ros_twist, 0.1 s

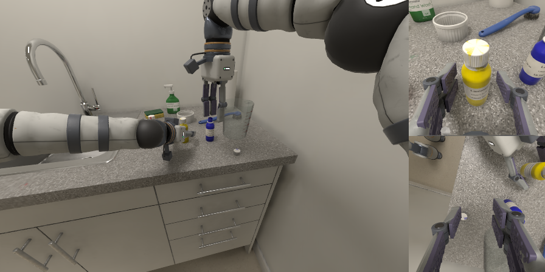R 495 -129 154, 0 0 -100, 95 30 0, 46. L 602 -39 42, 80 -39 -45, -44 -90 0, 58. Camera 124 -19 296, 85 -18 -50, -21 -98 0

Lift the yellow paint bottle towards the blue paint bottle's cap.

right_twist: {linear: {x: 0.000, y: 0.000, z: 0.000}, angular: {x: 0.00, y: 0.00, z: 0.00}}
right_gripper: {position: 0.046}
left_twist: {linear: {x: 0.000, y: 0.000, z: 0.000}, angular: {x: 0.00, y: 0.00, z: 0.00}}
left_gripper: {position: 0.022}
